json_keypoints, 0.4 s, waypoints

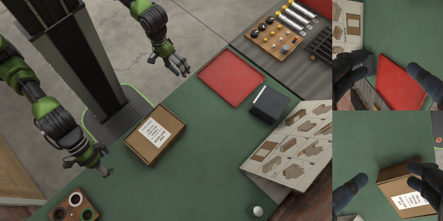R 432 -201 179, 16 15 -98, -96 27 -11, 50, tips 0 -34 145, 12 33 147, -12 33 147. L 359 227 173, 77 5 -64, -64 -5 -77, 49, tips 0 34 146, 12 -33 147, -12 -33 146. Base. Camera 702 -137 989, -30 24 -92, 69 72 -4
{"right": {"points": [412.7, -219.2, 295.8, 465.5, -210.5, 182.8, 398.3, -191.4, 174.7], "thumb": [0.0, -34.3, 145.3], "index": [11.5, 33.1, 147.1], "middle": [-11.5, 33.2, 147.1]}, "left": {"points": [267.3, 221.2, 249.9, 337.0, 225.6, 146.4, 381.4, 228.9, 199.6], "thumb": [0.0, 33.7, 145.6], "index": [11.5, -33.0, 146.5], "middle": [-11.5, -32.5, 146.4]}, "base": [0.0, 0.0, 0.000]}

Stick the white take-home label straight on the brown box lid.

{"done": true}
